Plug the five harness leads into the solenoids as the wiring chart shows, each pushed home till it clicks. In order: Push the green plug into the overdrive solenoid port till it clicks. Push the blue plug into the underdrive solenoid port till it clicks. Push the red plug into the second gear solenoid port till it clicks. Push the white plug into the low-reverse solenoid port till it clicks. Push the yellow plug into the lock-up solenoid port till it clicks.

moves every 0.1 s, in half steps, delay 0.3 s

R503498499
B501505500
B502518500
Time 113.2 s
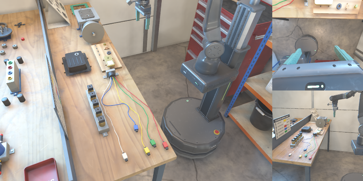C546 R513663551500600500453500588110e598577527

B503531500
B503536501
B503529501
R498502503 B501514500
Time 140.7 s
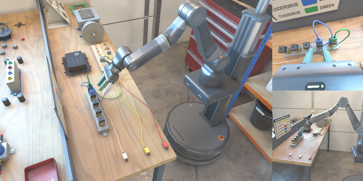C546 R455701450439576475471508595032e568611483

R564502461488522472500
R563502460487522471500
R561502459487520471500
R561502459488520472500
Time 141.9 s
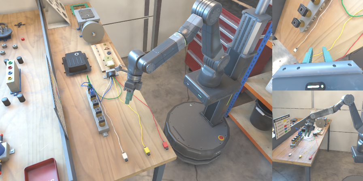C546 R496701424482594470533534588032e582605477

R560502461487522471500
R561502459487522471500
R560504461488520472500
R560506461488520472500
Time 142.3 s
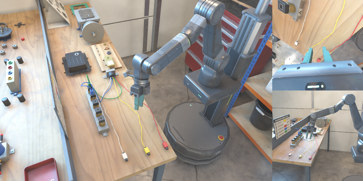C546 R509702415496593464554533578032e584604476

R559510458486522473500
R557512457486522473500
R555518458488520472500
R550526457488520472500
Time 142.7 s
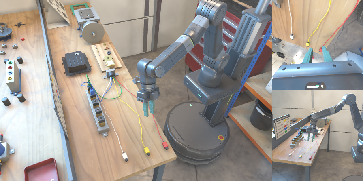C546 R522704406508589455572526565032e586604474

R543534458488522472500
R535542460486522473500
R525550461487520474500
R517552466489518475500
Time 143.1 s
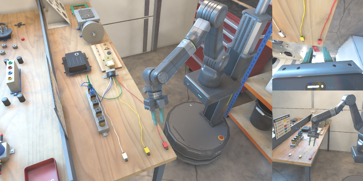C546 R533709396518581445586515549032e586605472

R511542474491512483500
R507530483495506493500
R505514491
hold
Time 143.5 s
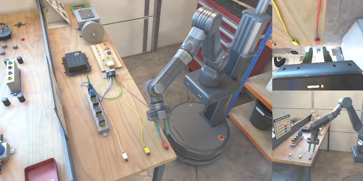C546 R538720387524572435594501535032e580611466

hold
hold
hold
hold
R500498504
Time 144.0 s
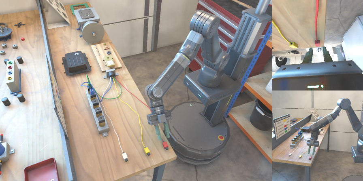C546 R539723386524571434594500534032e578613463

hold
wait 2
R506506494
R508514486
R508522482
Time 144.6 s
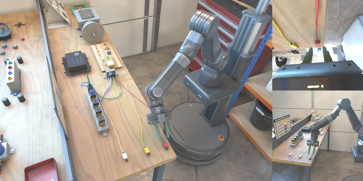C546 R539723386524571434594500534032e578613463

R508526482
R506522485
R506516490
hold
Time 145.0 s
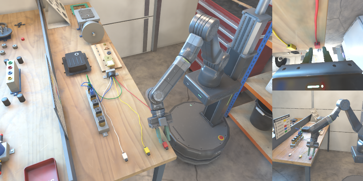C546 R540727383524571434594500534032e578615461

hold
R499498502
R499498502498500499468
hold
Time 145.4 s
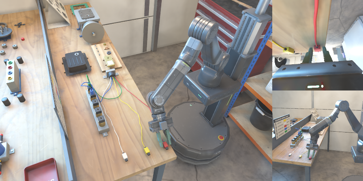C546 R541730380524571434594500534032e577618458

hold
hold
hold
hold
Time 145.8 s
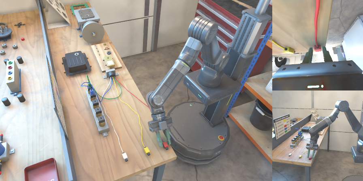C546 R541730380524570433594500534032e576618458

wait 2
R499480509502498504500
R495458516505494507500
R492438521507488516500
R489428523509482524500
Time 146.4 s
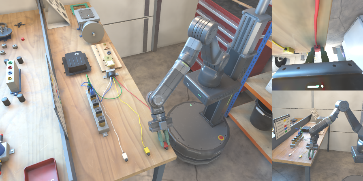C546 R541730381524571434594500534019e576618458

R484424528512478528500
R475428532513478529500
R463438536513478529500
R454448540513478529500
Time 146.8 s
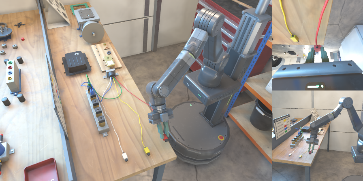C546 R538716385521578440589511545019e583611463

R445458542513478529500
R441464542512478528500
R439474541512478528500
R437478540512478530500
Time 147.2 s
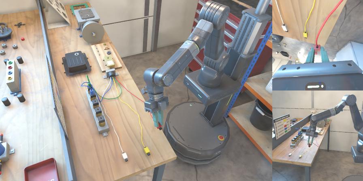C546 R530703393512587452576523560019e588606469

R435484541513478529500
R435486541513478529500
R436490539513478529500
R436490539512478530500
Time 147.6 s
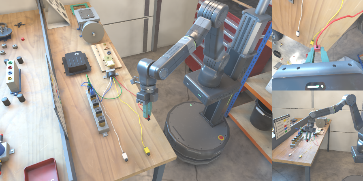C546 R516698402500592461559532575019e587605471

R436494539512478530500
R436494539512478528500
R436492539512478528500
R436492539512478530500
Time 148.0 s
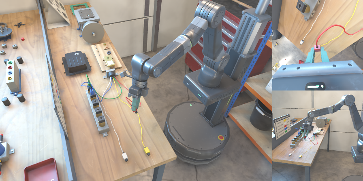C546 R501696410485594469537534586019e584606472

R437492540512478530500
R438494538513478529500
R438494538513478529500
R437494540512478530500
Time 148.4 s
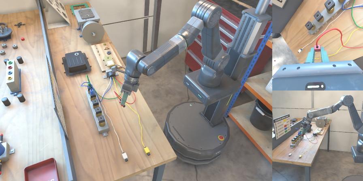C546 R486695419470592474515531594019e581607474

R438496538512478530500
R437500537513478529500
R437508533512478528500
R436516530511478529500
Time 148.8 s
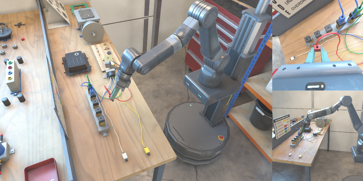C546 R472694427455586477492522597019e578608475

R440528523511478529500
R450538515512480528500
R464536507510486519500
R476526502503492511500
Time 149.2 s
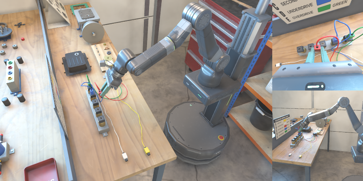C546 R458696434441577475472509595019e572611477

R489512503
R499504502
R503498499502500501500
hold
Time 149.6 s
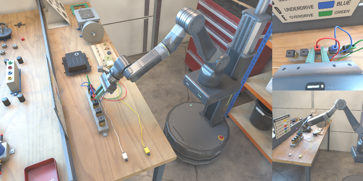C546 R450704435435571473462501593019e565616476

R502498501
hold
hold
R502502501
